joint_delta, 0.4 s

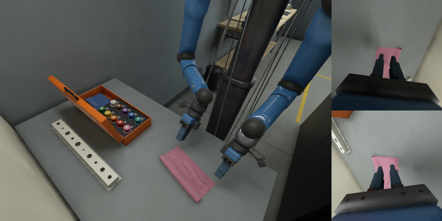R joints -49 -19 110 -28 -74 -28, 348 -57 81, 52 -8 -85, -84 13 -53, 21. L joints -9 -25 114 0 -57 -90, 390 167 82, 53 -8 -85, 84 -13 53, 20. Torso joints 845. Base. Camera 774 164 701, -58 -44 -69, -63 77 4

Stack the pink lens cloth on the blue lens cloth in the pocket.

R644562496643461226504 L458554509452336646504 B500500500
